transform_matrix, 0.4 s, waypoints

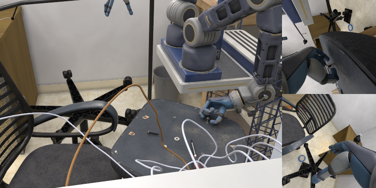R 521 7 951, 0 0 -100, 100 0 0, 81, tips 13 -10 103, 18 89 104, 3 90 105, -11 90 102. L 266 429 669, 68 40 -61, -51 86 -1, 16, tips 14 -20 90, 14 -59 91, 5 -37 62, -9 -34 55. Camera 651 1224 1289, -16 -84 -51, -98 18 1
right matrix: 0.000 1.000 -0.001 0.521 1.000 0.000 -0.001 0.007 -0.001 -0.001 -1.000 0.951; gripper: 0.081; thumb: 0.013 -0.010 0.103; index: 0.018 0.089 0.104; middle: 0.003 0.090 0.105; ring: -0.011 0.090 0.102
left matrix: -0.524 -0.506 0.685 0.266 -0.316 0.862 0.396 0.429 -0.791 -0.009 -0.612 0.669; gripper: 0.016; thumb: 0.014 -0.020 0.090; index: 0.014 -0.059 0.091; middle: 0.005 -0.037 0.062; ring: -0.009 -0.034 0.055

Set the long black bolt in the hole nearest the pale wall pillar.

right matrix: -0.001 1.000 0.000 0.521 1.000 0.001 0.000 0.007 0.000 0.000 -1.000 0.951
left matrix: -0.528 -0.507 0.681 0.259 -0.316 0.862 0.397 0.425 -0.788 -0.006 -0.615 0.689; gripper: 0.015; thumb: 0.014 -0.019 0.090
